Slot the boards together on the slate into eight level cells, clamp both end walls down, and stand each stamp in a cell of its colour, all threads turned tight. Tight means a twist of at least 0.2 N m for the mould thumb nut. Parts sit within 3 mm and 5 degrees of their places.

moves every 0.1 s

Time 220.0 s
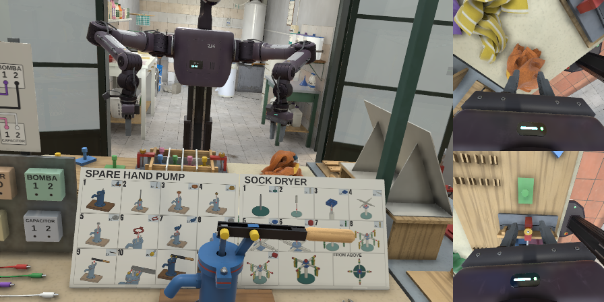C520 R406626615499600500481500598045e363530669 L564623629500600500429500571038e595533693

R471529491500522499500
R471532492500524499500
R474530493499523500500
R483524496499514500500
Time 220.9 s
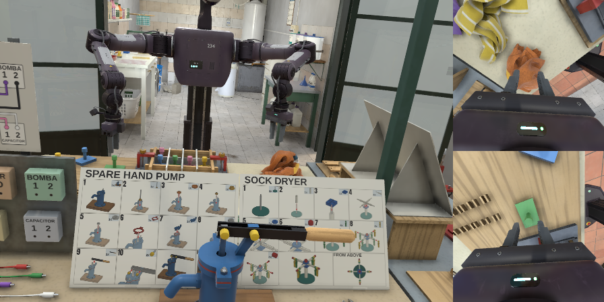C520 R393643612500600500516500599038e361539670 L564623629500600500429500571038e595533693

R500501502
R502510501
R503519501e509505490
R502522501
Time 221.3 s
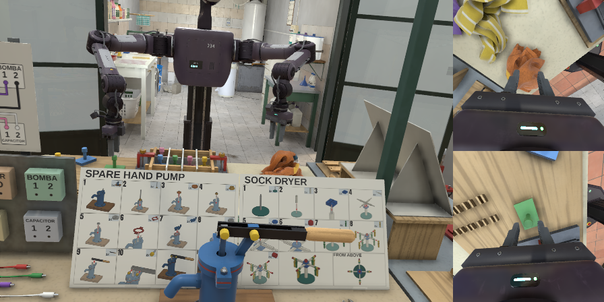C520 R394648612500600500516500599038e363540668 L564623629500600500429500571038e595533693

R501519501
R499512501
R499503501
hold
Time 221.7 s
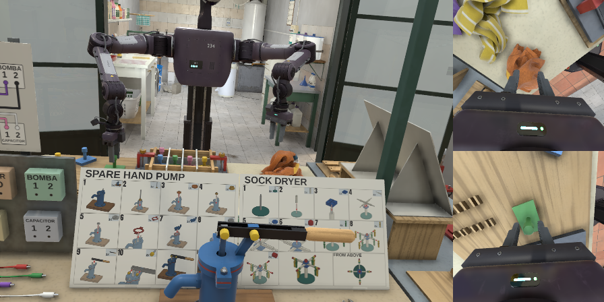C520 R394654611500600500516500599038e364542666 L564623629500600500429500571038e595533693

R500498501500500501462
hold
hold
hold
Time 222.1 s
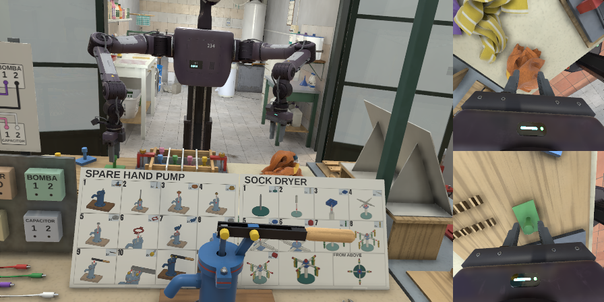C520 R394653611499600500516500599038e364542666 L564623629500600500429500571038e595533693

hold
hold
hold
hold
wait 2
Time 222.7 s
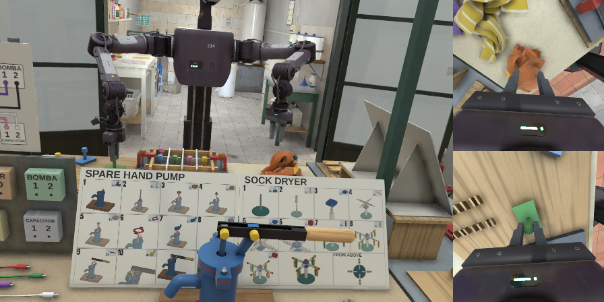C520 R394653611499600500516500599021e364542666 L564623629500600500429500571038e595533693

R500485501
R500469501
R501453501
R502444502
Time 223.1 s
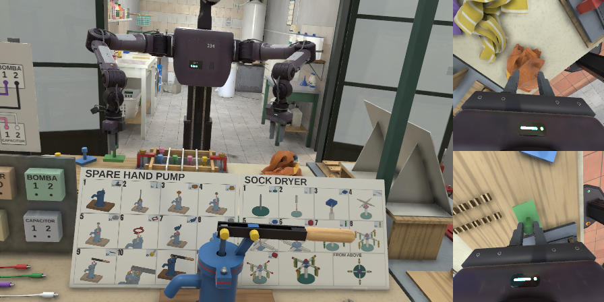C520 R394638611500600500516500599021e361538669 L564623629500600500429500571038e595533693

R507442504500497500500e496477507
R516448507500492500500
R534468512500481500500
R550488517501470500500
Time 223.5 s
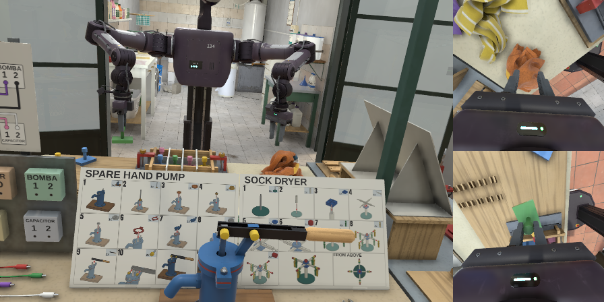C520 R405620615500600499495501600021e360530672 L564623629500600500429500571038e595533693

R557499520501465500500
R559501520500465500500e527493477
R558501521500466500500e531492476
R557501521500467499500e533494477
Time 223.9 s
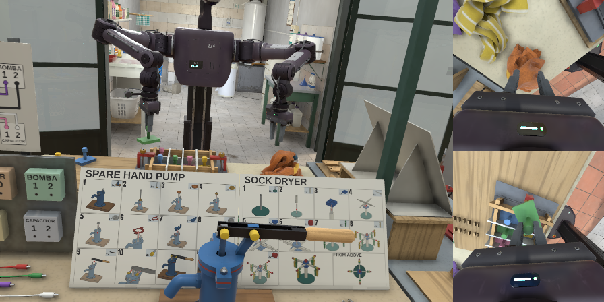C520 R431621622499600500445500583021e371527662 L564623629500600500429500571038e595533693

R557501521500467499500e539495477
R556501521500466500500
R556501520500466500500
R556503520500467499500
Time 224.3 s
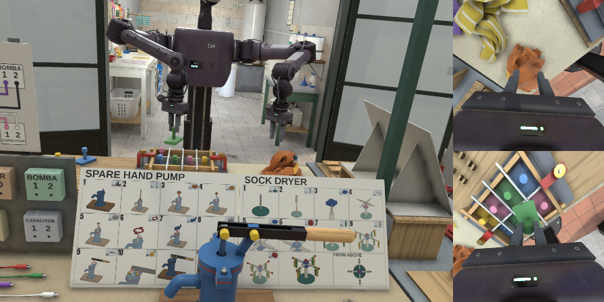C520 R457622630499600500410499544021e389525651 L564623629500600500429500571038e595533693

R550512518500471499500
R540522515500476500500e544508489
R522527509500486500500e529511493
R506525503
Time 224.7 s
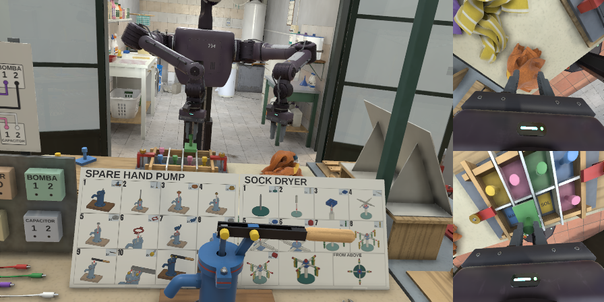C520 R472632634499600500401499516021e407528646 L565623629500600500429500571038e595533693

R498515501
R497504501500500499500
hold
hold
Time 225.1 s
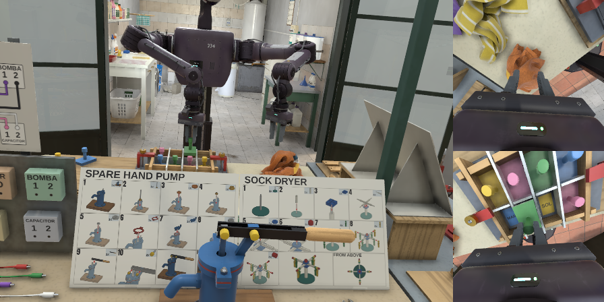C520 R471635634500600500401500516021e407530645 L564623629500600500429500571038e595533693

R499500500
R498502499
R498504500
R498504501
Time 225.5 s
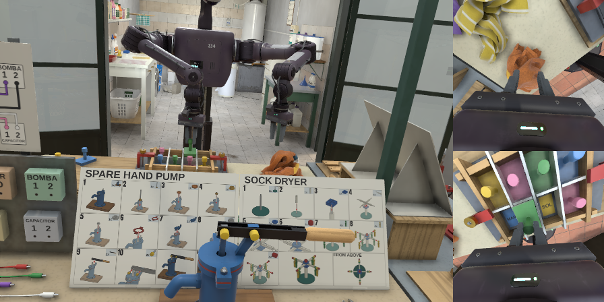C520 R471636634500600500401500516021e407531645 L564623629500600500429500571038e595533693

R498505502
R499506501
R499504501
hold
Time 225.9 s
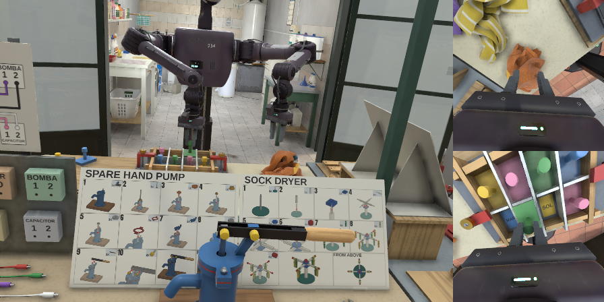C520 R471638634500600500401500516021e407533645 L564623629500600500429500571038e595533693

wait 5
R498499500
hold
hold
hold
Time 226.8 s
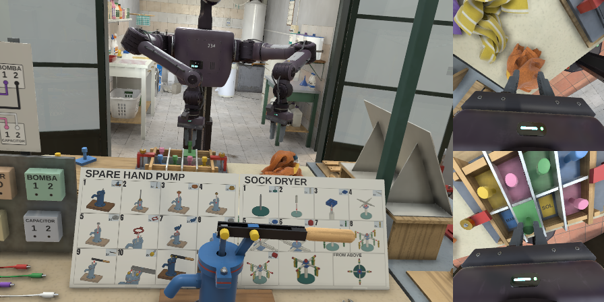C520 R471638634500600500401500516021e407533645 L564623629500600500429500571038e595533693

R499506501
R499514501
R499517501
R499515501
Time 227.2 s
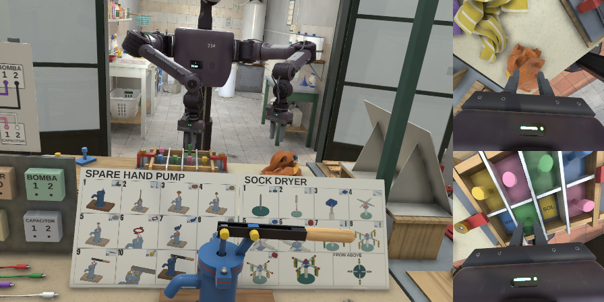C520 R471642634500600500401500516021e408536645 L564623629500600500429500571038e595533693

R499511501
R499507501
R499504501
R499503501499500500516
